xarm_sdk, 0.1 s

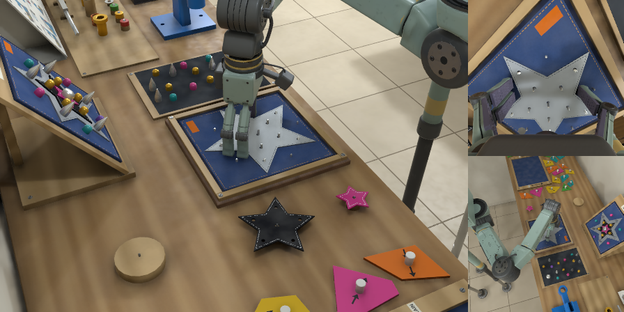R 601 -118 13, 0 0 -100, -65 -76 0, 112. Base. Camera 979 637 681, -32 -69 -65, -90 44 -2
arm.set_servo_cartesian([601.0, -118.2, 13.2, -180.0, -0.2, -40.3])
arm.set_gripper_position(791)
base.move(0.0, 0.0, 0.0)

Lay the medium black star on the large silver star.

arm.set_servo_cartesian([600.3, -117.5, 18.3, -180.0, -0.2, -40.3])
arm.set_gripper_position(850)
base.move(-0.1, -0.1, 0.0)
